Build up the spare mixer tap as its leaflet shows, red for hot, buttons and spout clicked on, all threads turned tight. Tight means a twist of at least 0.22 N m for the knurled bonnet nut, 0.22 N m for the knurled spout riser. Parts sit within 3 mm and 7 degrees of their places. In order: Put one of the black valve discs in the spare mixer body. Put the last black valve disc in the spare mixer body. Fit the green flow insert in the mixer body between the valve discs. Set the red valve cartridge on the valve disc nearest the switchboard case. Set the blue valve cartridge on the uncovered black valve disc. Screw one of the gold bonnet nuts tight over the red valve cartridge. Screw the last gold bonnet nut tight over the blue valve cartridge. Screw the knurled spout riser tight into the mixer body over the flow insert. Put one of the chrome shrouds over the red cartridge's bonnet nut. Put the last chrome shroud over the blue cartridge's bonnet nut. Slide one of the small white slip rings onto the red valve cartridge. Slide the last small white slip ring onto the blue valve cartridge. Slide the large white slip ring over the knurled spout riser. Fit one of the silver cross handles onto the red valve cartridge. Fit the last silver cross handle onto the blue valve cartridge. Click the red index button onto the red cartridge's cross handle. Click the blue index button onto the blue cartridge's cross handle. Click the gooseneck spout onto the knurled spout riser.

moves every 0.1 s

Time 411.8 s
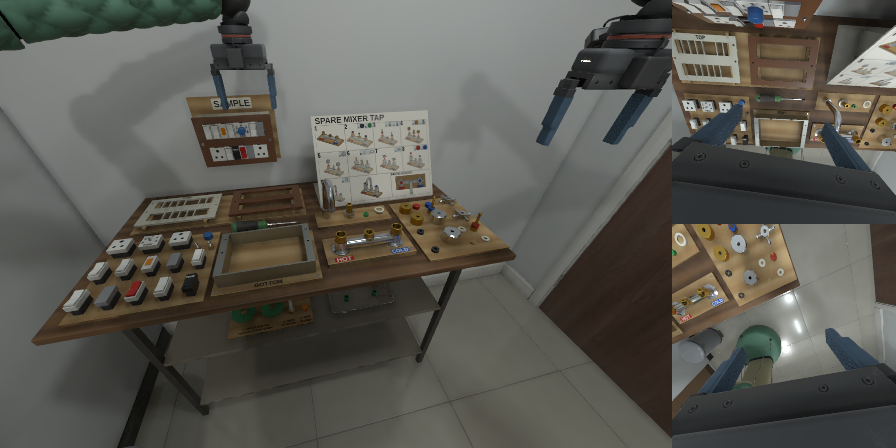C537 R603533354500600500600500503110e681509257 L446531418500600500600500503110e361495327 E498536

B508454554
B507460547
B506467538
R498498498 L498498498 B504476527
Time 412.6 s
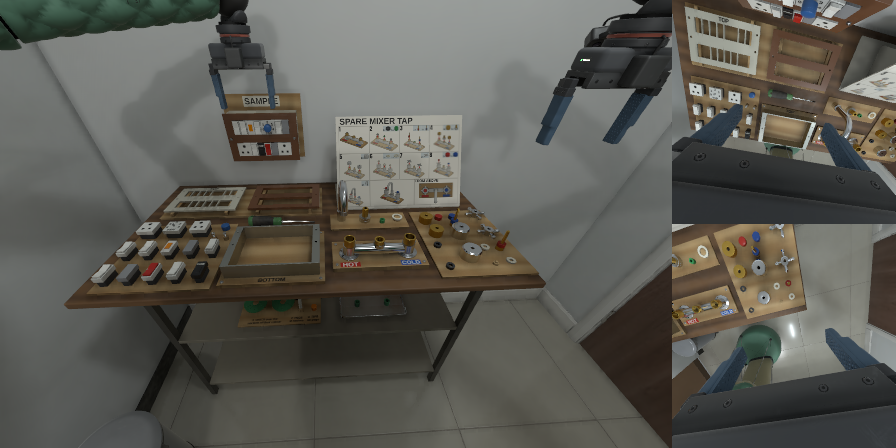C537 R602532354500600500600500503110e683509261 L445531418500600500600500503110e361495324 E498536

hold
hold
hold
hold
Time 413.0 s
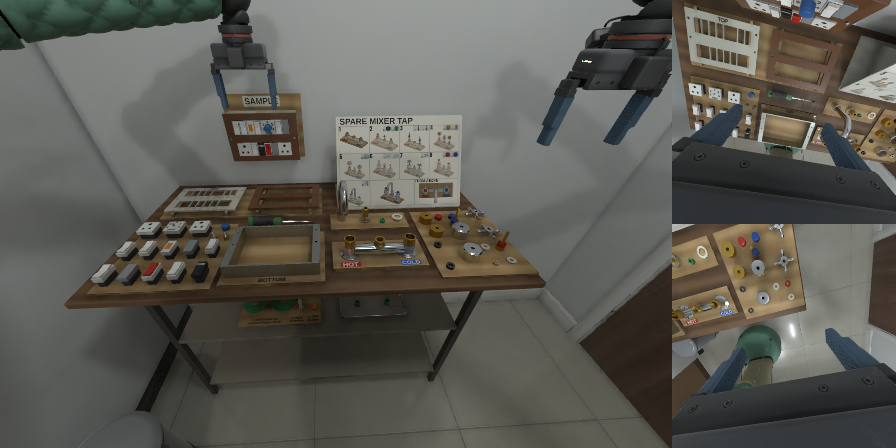C537 R603533354500600500600500503110e683509261 L446531418500600500600500503110e362495324 E498536

hold
E498500
E481502
R500499499 L500499499 E454504
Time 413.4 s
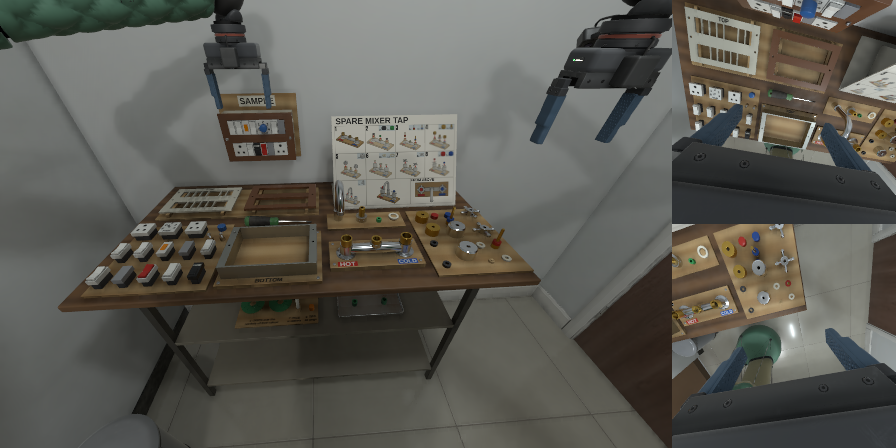C537 R598533358500600500600500507110e682509268 L439531416500600500600500507110e359495319 E496536

E429507
E422507
E437506
hold
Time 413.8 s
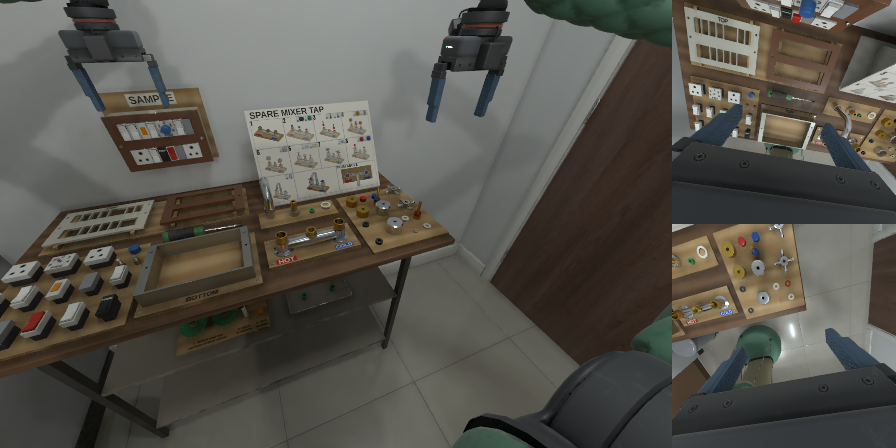C539 R557532381500600500594500535110e662509319 L387530391500600500594500535110e338494275 E479538

hold
hold
hold
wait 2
R498498498
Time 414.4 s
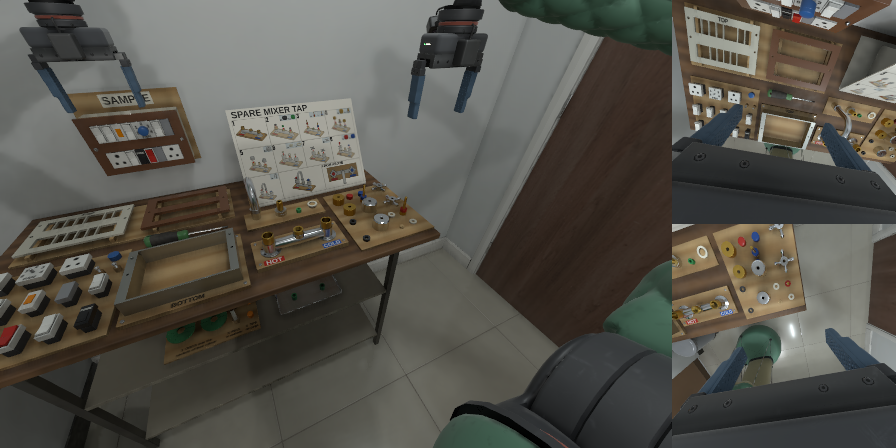C539 R551532383500600500592500539110e659509325 L382530387500600500592500538110e336494270 E477538

R492499498e493498509
R484500498e488497515
R470504498e480486519
R458507497e472475521
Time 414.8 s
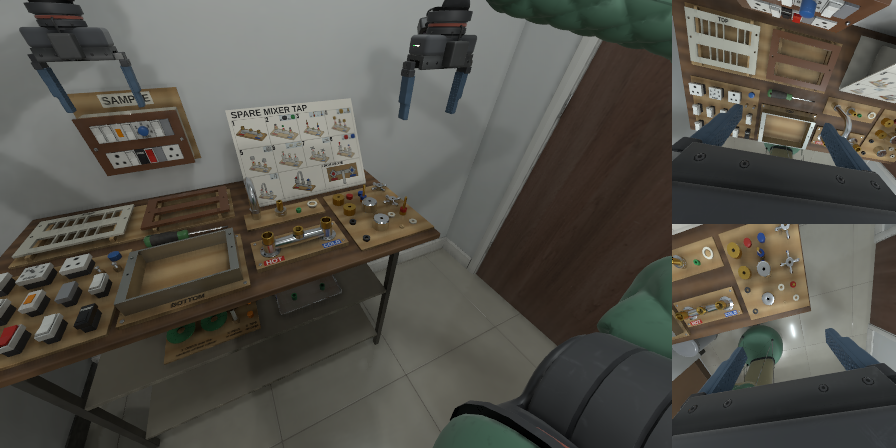C539 R544533383500600500592500539110e655506329 L382530387500600500592500538110e336494270 E477538

R450511496e465470523
R447516496e462471525
R448523497e461476526
R454530498e463483526
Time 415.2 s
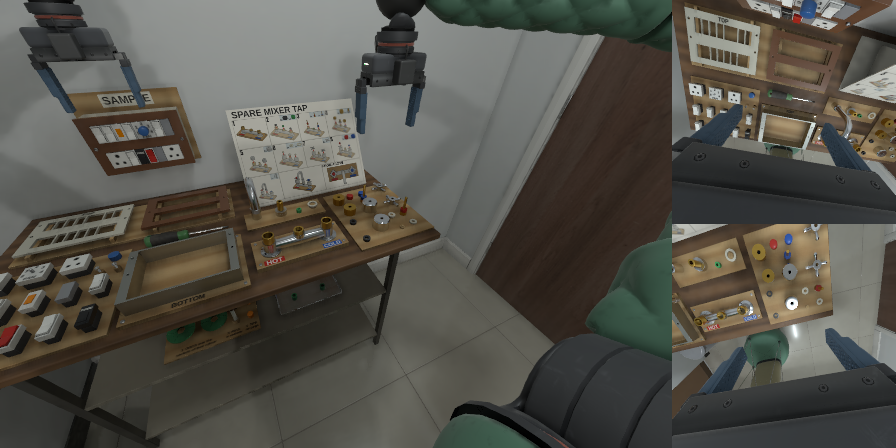C539 R524541382500600500592500539110e642495338 L382530387500600500592500538110e337494270 E477538

R462540498e467492526
R471544498
R483540498e484517524
R492532498e491522520
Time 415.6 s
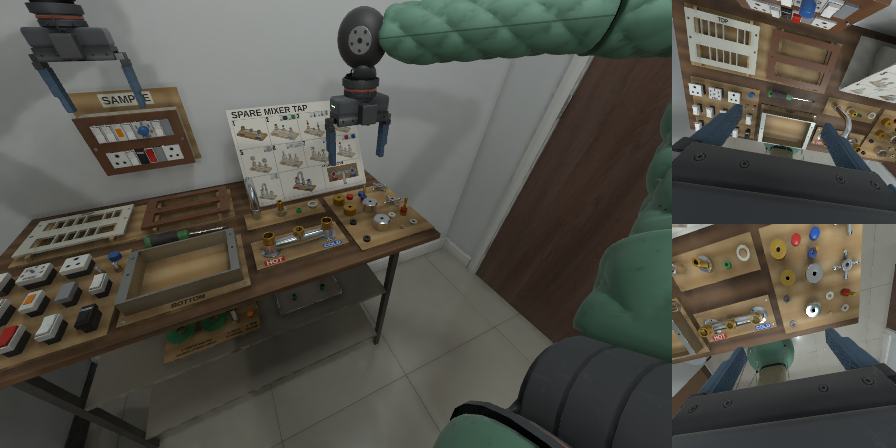C539 R511558382501600500592500539110e632495347 L382531387500600500592500538110e337494270 E477538

R498521499e495516513
R499511498
R499505498
R499502498
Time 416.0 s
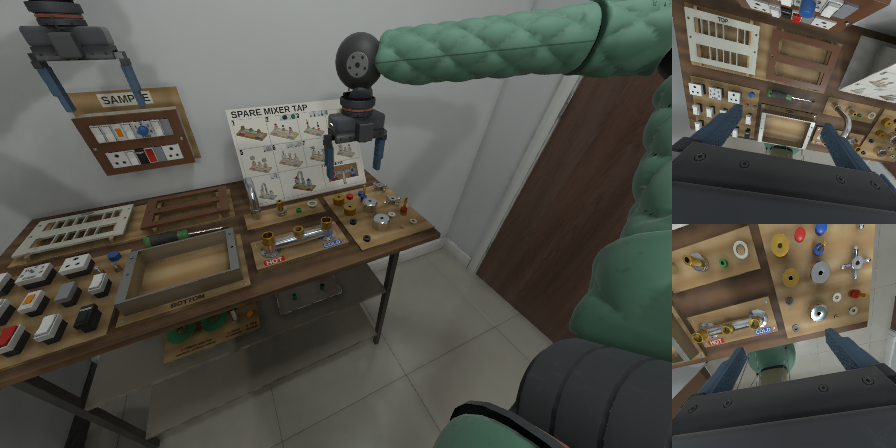C539 R510565382500600500592500539110e632499349 L382530387500600500592500538110e337494270 E477538

hold
R500499499
hold
hold
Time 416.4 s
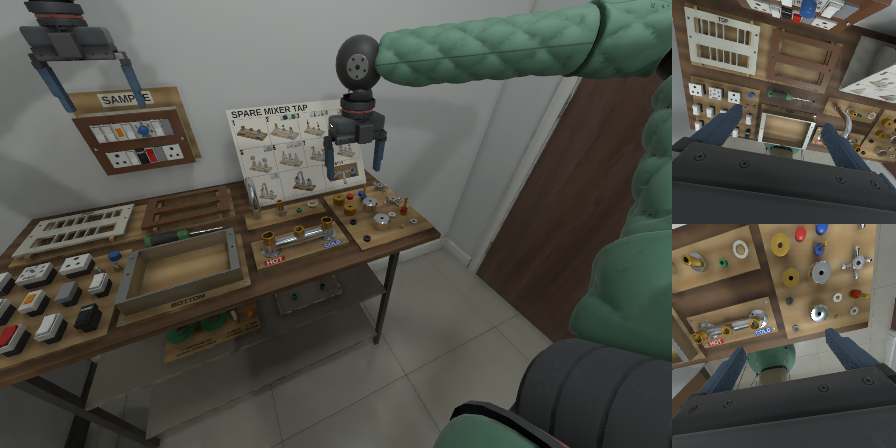C539 R510565382500600500592500539110e632500349 L382530387500600500592500538110e337494270 E477538

hold
hold
R499497498
R499497497
R499497497
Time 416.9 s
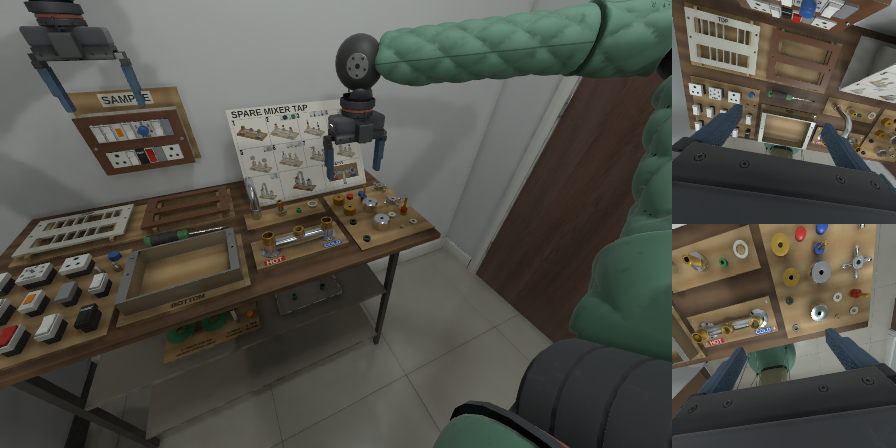C539 R510565382500600500592500539110e632499349 L382530387500600500592500538110e337494270 E477538

hold
hold
R500496501500500500460
R501497504500500500460
R502510511500499500460
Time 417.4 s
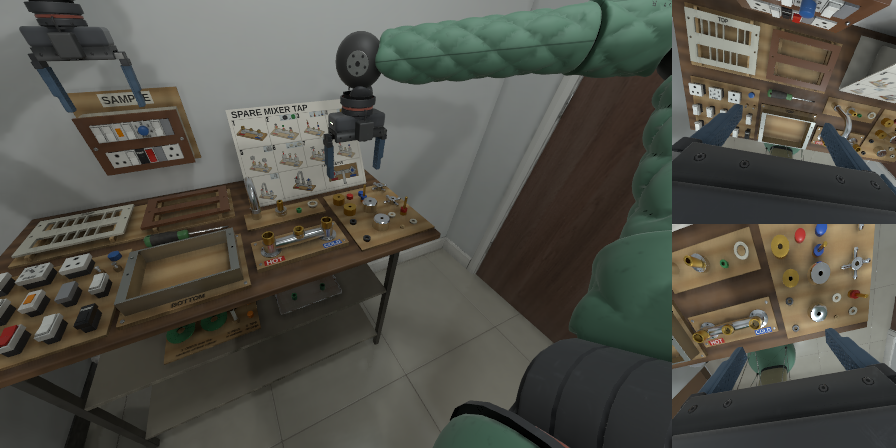C539 R510564383500600500592500539109e632499349 L382530387500600500592500538110e337494270 E477538

R504528516500499499460
R504542517500499499460e493513513
R503549514501500500465e492515514
R502549507e492517514
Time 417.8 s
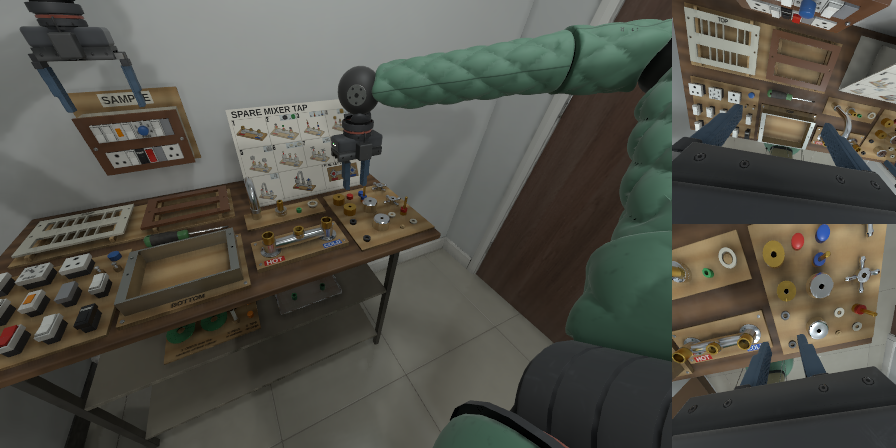C539 R512580390500600500592500540034e631505353 L382531387500600500592500538110e337494270 E477538

R501548503e493519514
R500537500e493522514
R500526499e495525513
R500517499
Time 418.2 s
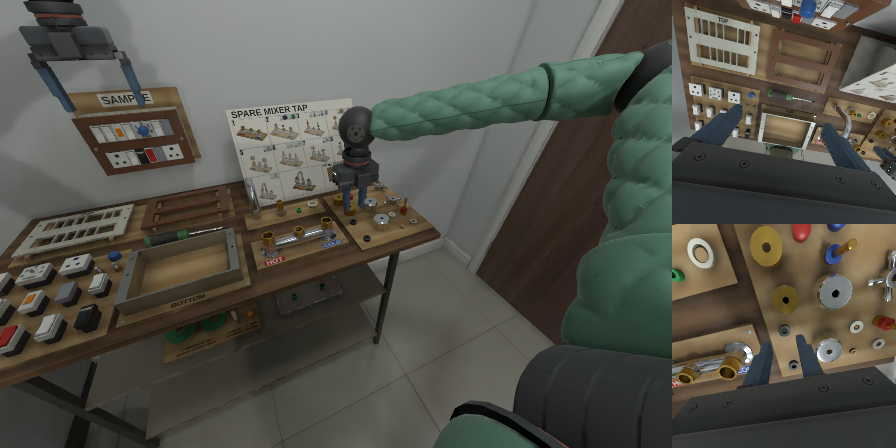C539 R512597391500600500592499539034e631514357 L382530387500600500592500538110e337494269 E477538

R500510499
R499503498e495507506
R499501498e497510506
R500500499
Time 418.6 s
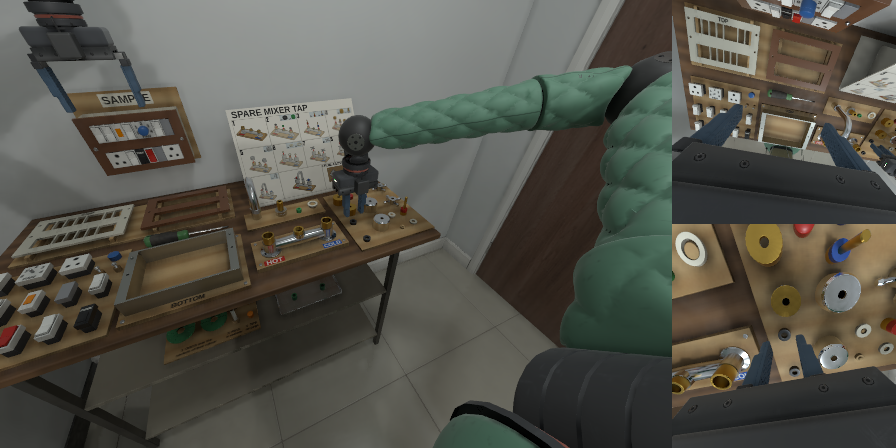C539 R512601391500600500592500539034e632518358 L382530387500600500592500538110e337494270 E477538

hold
hold
hold
R499503499
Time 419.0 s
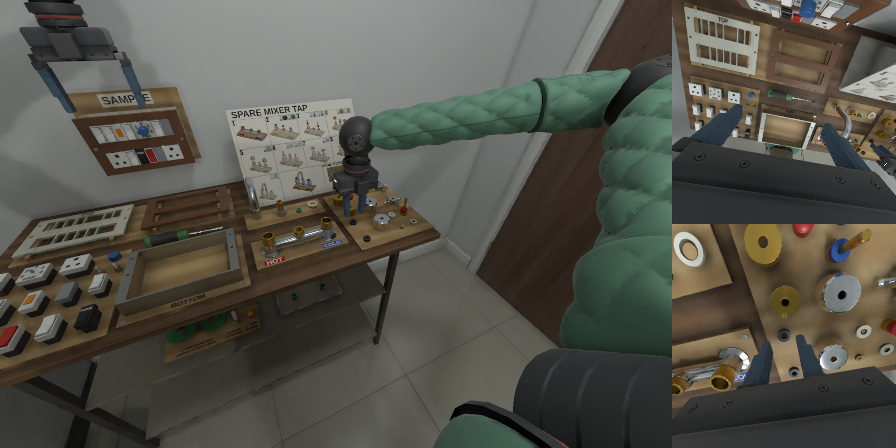C539 R512601391500600500592500539034e632518358 L382531387500600500592500538110e337494270 E477538

R499508499
R500512499
R500513499
R500510499
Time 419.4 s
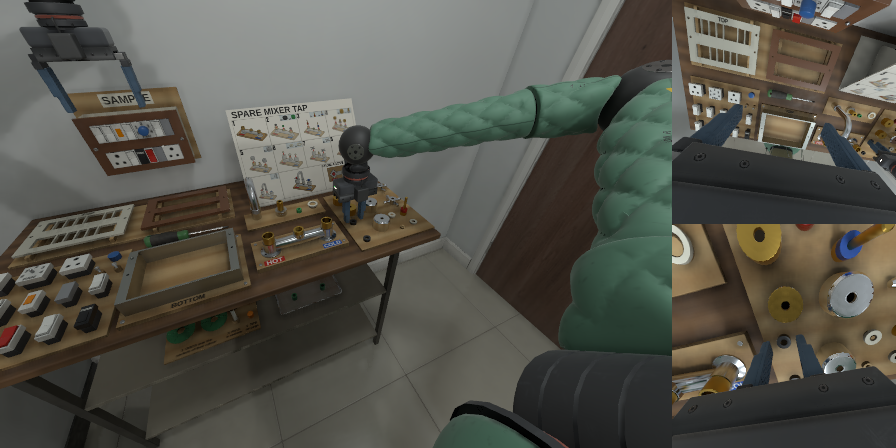C539 R512607391500600500592500539034e631520359 L382531387500600500592500538110e337494270 E477538

R499506498
R499503498
hold
R500499499
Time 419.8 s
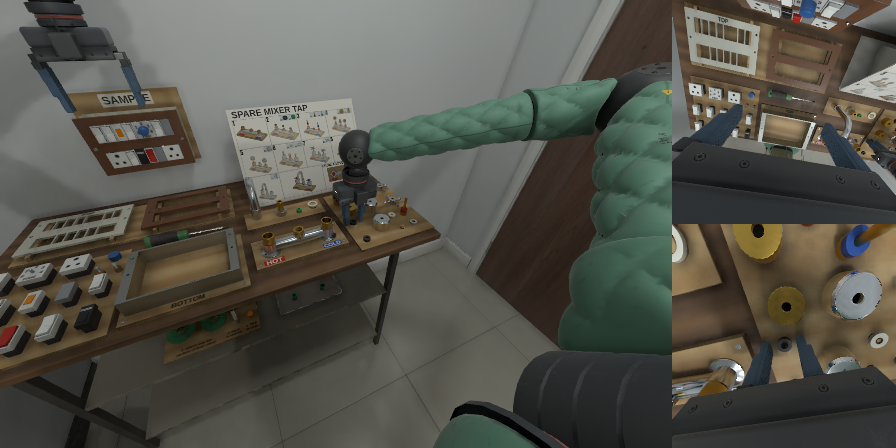C539 R512608391500600500592500539034e631521360 L382531387500600500592500538110e337494269 E477538

R500499499500499500483
hold
R500498499500500500500
hold
